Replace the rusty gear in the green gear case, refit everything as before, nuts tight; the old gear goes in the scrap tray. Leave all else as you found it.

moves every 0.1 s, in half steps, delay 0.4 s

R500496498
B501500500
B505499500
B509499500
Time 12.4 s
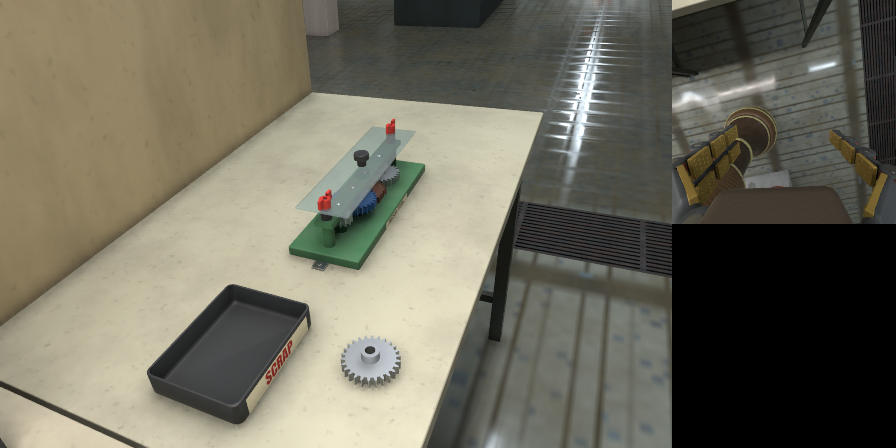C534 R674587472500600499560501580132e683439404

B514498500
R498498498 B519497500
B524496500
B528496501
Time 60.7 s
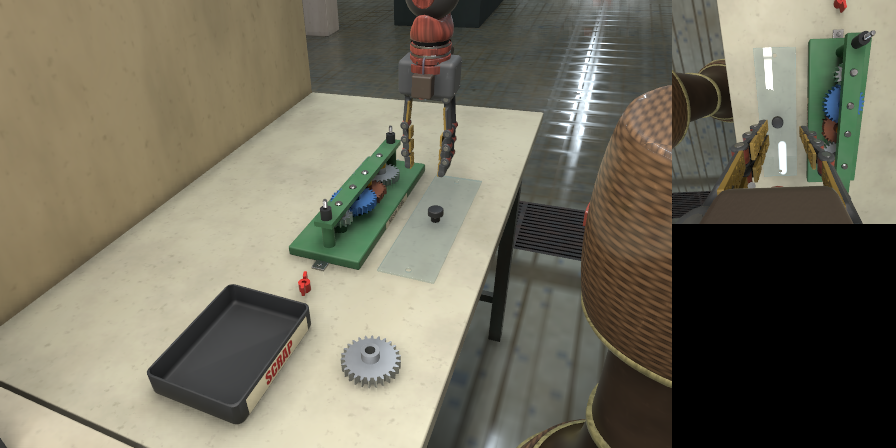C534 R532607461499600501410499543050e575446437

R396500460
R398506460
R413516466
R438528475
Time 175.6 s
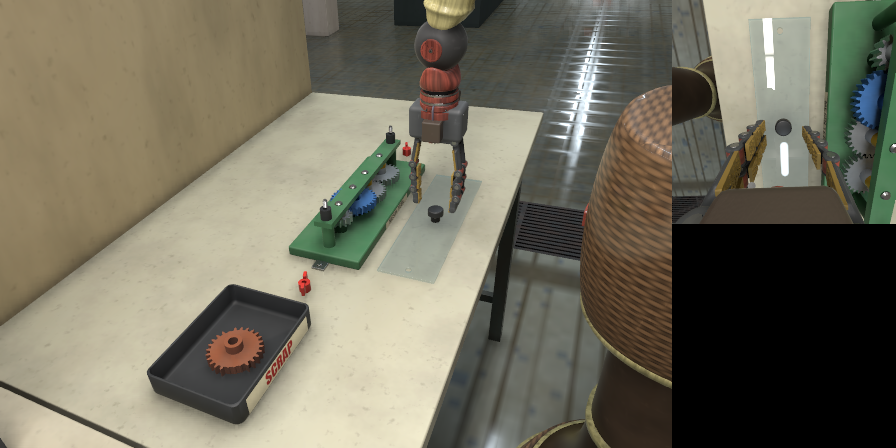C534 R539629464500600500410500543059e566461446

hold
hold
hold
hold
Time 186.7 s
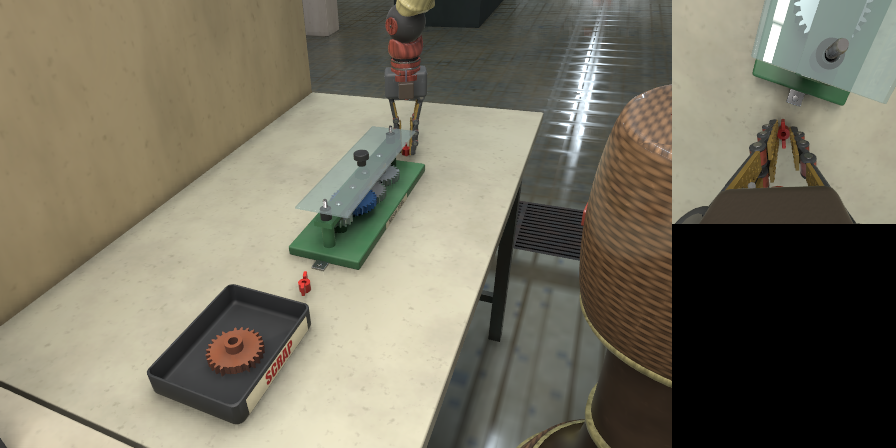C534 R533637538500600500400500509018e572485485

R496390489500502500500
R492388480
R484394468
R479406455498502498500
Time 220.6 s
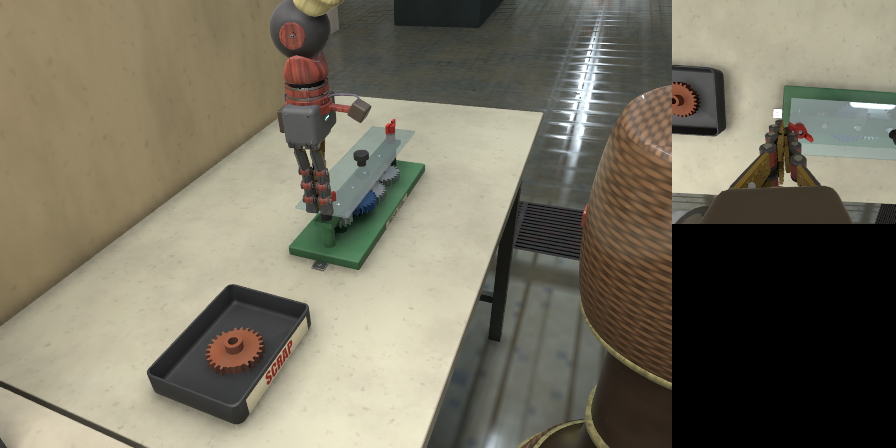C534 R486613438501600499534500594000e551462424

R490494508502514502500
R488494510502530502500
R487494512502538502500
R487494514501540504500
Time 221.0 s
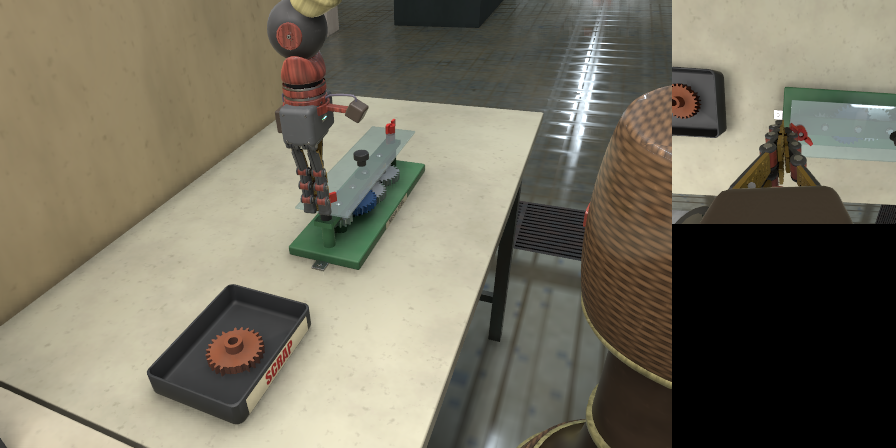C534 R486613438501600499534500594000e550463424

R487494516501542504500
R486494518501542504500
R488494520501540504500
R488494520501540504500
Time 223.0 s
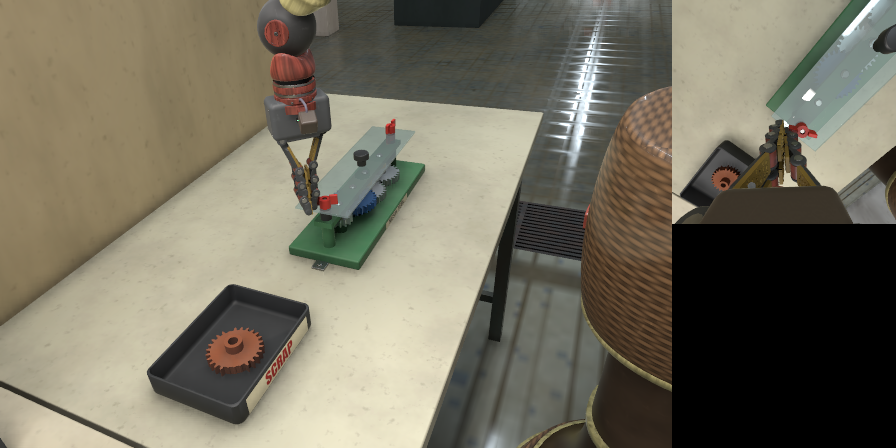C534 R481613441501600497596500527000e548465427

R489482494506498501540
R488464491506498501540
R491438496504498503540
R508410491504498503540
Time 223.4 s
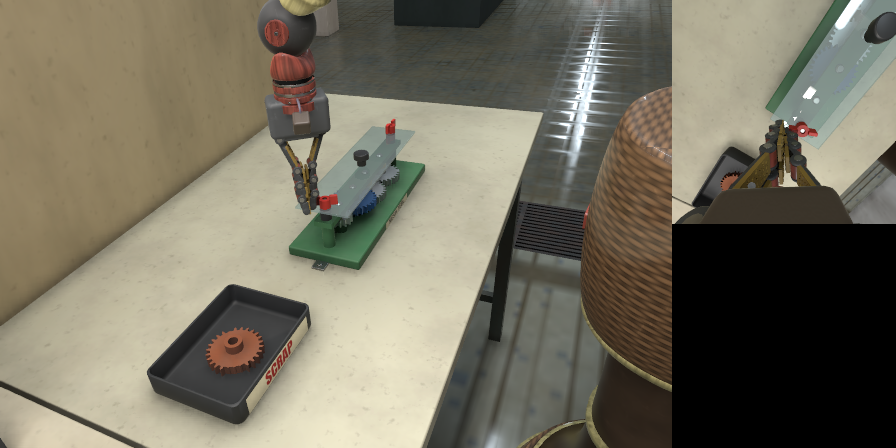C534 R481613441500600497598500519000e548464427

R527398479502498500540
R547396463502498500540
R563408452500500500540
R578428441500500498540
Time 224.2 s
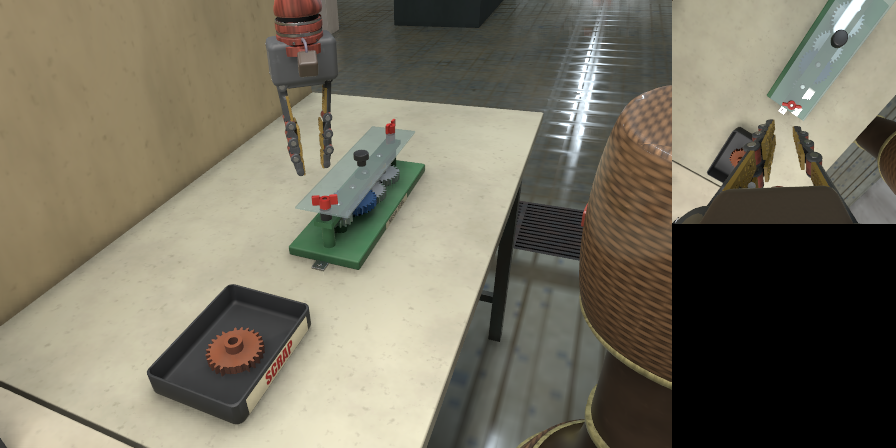C534 R487588434499600500598501520033e564447419

R556486458498500498540
R529494477498500498540
R512498492498500498540
R502498500498500500537
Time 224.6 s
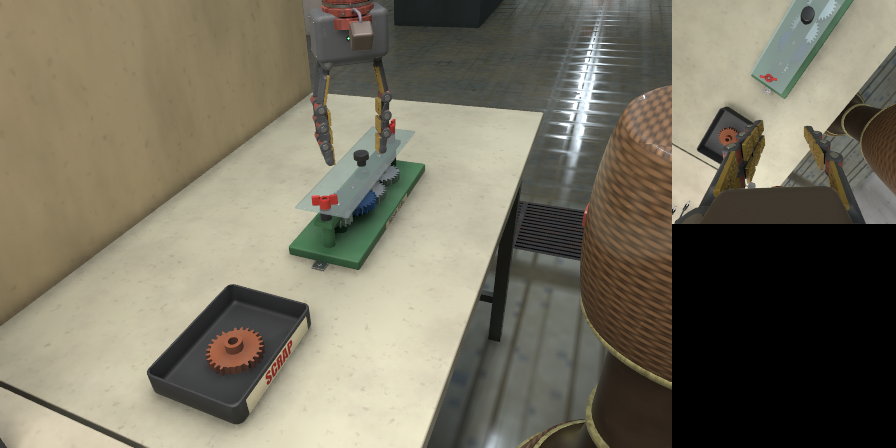C534 R504579420499600500598501520069e579436412

hold
R506496501500500500500
R506496499
hold
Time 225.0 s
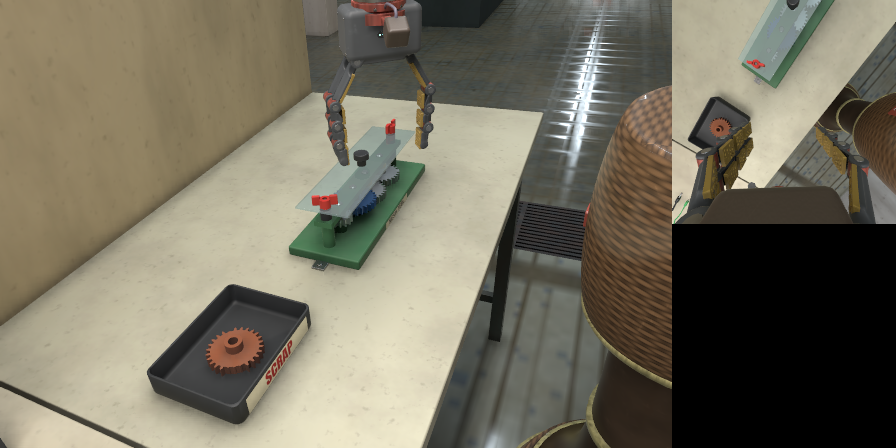C534 R511578415500600500598500520104e584434410

hold
hold
hold
hold
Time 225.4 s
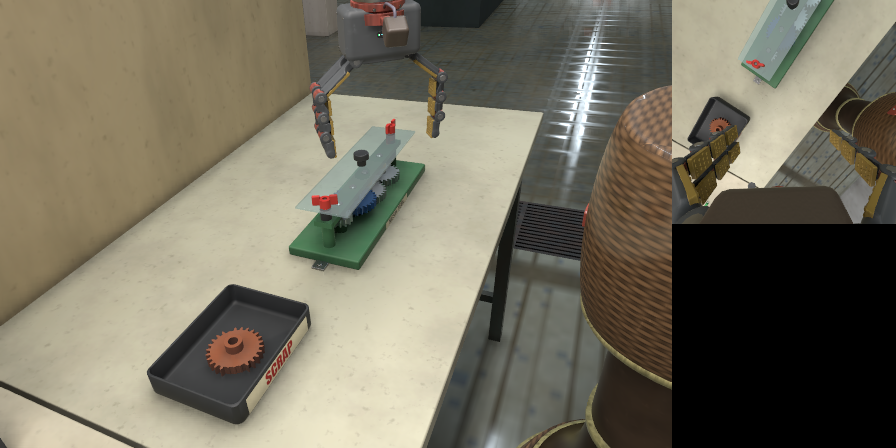C534 R511578415500600500598500520132e585434410

hold
hold
hold
hold
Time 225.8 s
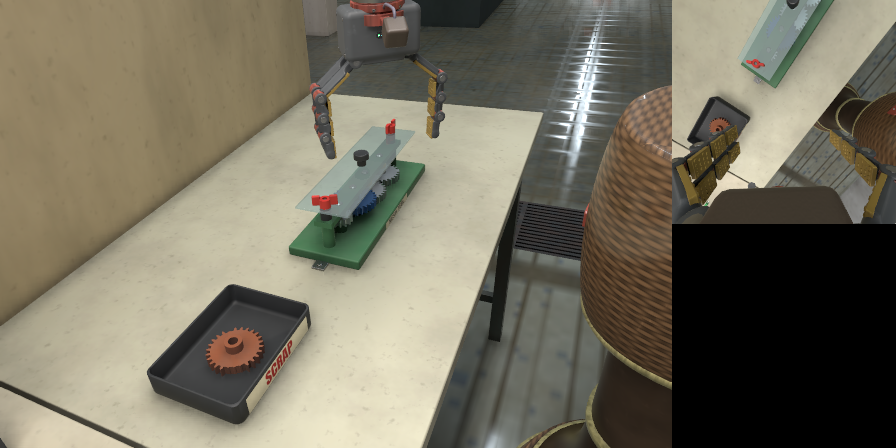C534 R511578415500600500598500520132e585434410

hold
hold
hold
hold
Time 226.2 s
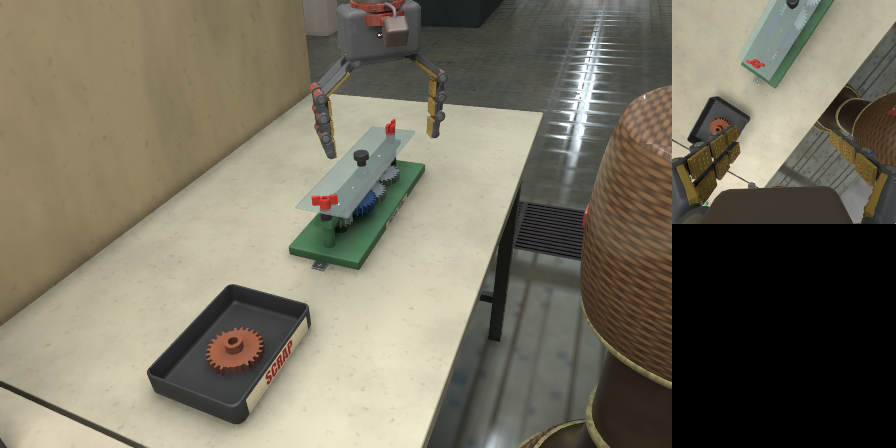C534 R511578415500600500598500520132e585434410

hold
hold
hold
hold
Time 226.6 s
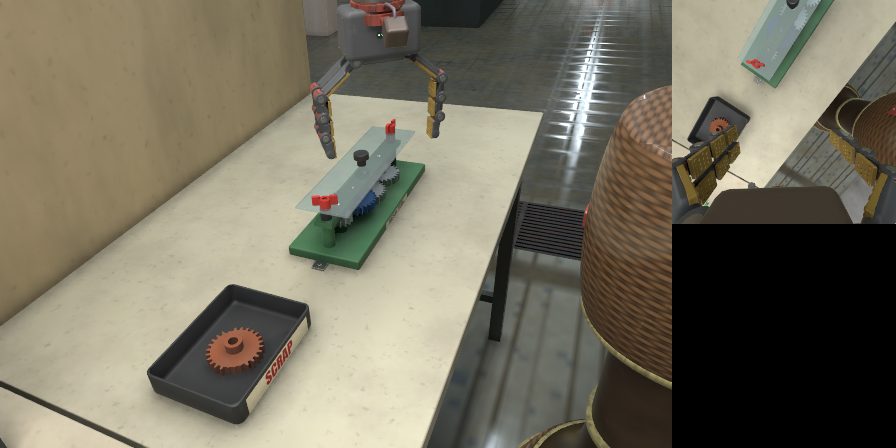C534 R511578415500600500598500520132e585434410

done
